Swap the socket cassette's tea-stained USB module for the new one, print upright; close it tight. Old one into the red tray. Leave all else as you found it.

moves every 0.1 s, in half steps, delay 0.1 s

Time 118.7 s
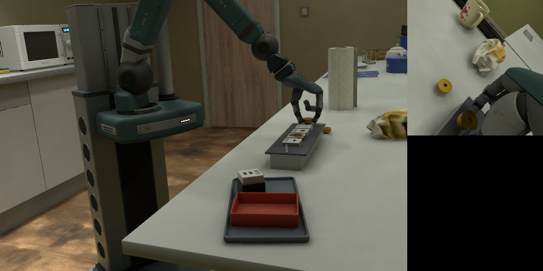C514 R571565537500600500596500474011t511527624i519564626m507543571e481451558

Rt496513498i504488497
Rt497514499i503487497
Rt498513499i502487497
Rt500513499i500487497
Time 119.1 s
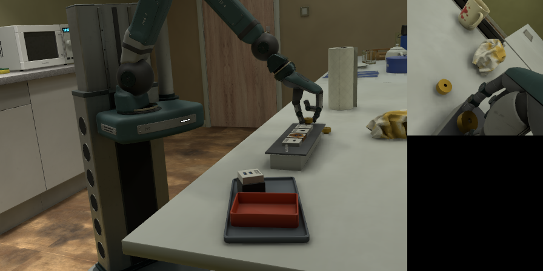C514 R571565537500600500596500474005t503532624i527561626m507543571e481451558

Rt496501500i503498500
Rt495498500i504501500
Rt496496500i503502500
Rt501494500i498505500
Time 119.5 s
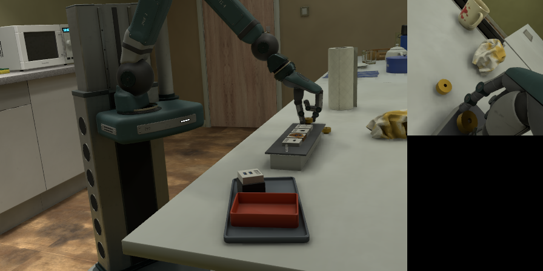C514 R571565537500600500596500473005t498531625i532560626m507543571e481451558

Rt509492500i491507500
Rt515492500i486508500
Rt514495499i487504499
Rt509501499i492499499
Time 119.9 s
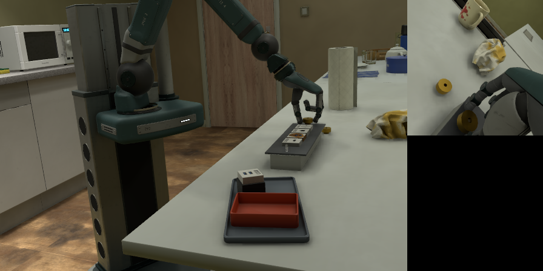C514 R571565537500600500596500474017t511524625i519568626m507543571e481451558

Rt504508499i497492499
Rt502512498i500488498
Rt499511498i501489498
hold
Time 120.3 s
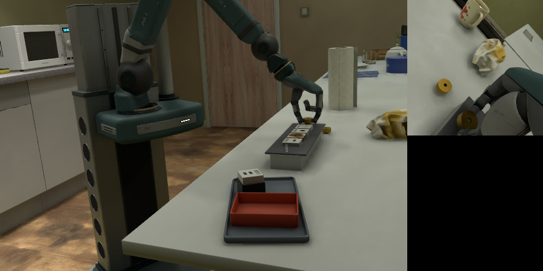C514 R571565537500600500596500474012t514527624i516564625m507543571e481451558

Rt498510498i503490497
Rt497511498i504489497
Rt496512498i505489497
Rt496513498i505488497
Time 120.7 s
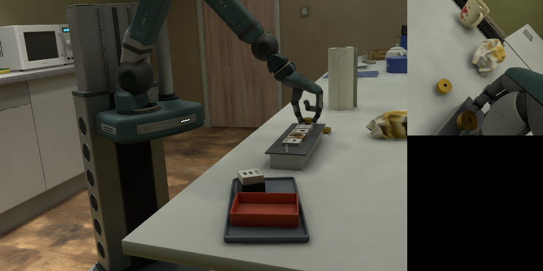C514 R571565537500600500596500473010t509528624i521564626m507543571e481451558

Rt497513498i504487497
Rt498513499i503487497
Rt500513499i501487497
Rt496503500i503497500
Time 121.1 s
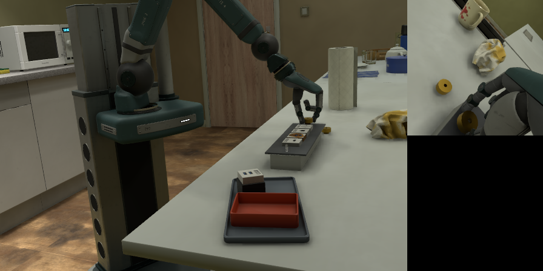C514 R571565537500600500596500474004t502533624i528560626m507543571e481451558

Rt495499500i503500500
Rt495497500i503502500
Rt499495500i500504500
Rt506493500i494507500
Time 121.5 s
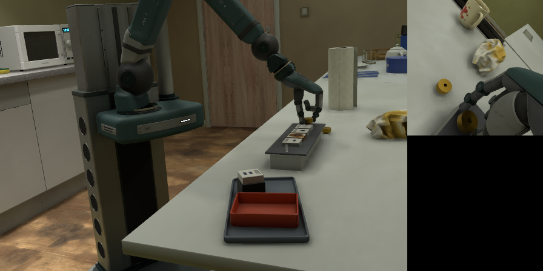C514 R571565537500600500596500474006t497531624i532561626m507543571e481451558

Rt513492500i487508500
Rt515493500i485506500
Rt512498499i490501499
Rt506505499i495494499
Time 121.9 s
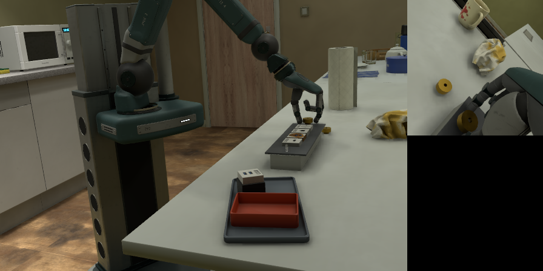C514 R571565537500600500596500474017t513523624i517569626m507543571e481451558

Rt503511498i500489498
Rt501512498i501488498
Rt499510499
Rt498510498i503490497
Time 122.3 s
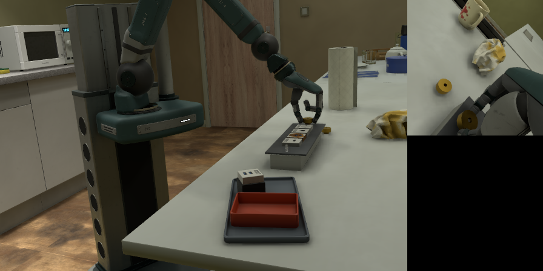C514 R571565537500600500596500474012t514527624i515564626m507543571e481451558

Rt496510498i504489497
Rt496511498i505489497
Rt496512498i505488497
Rt496513498i504488497
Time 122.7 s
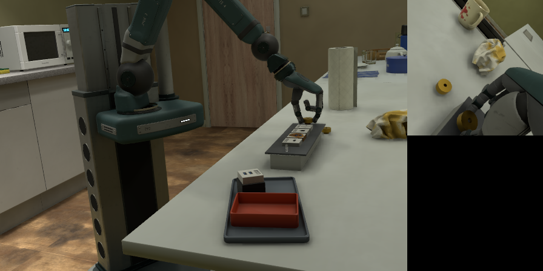C514 R571565537500600500596500473010t508528624i521564626m507543571e481451558

Rt498513498i503487497
Rt499513499i501487497
hold
Rt496500501i503498500
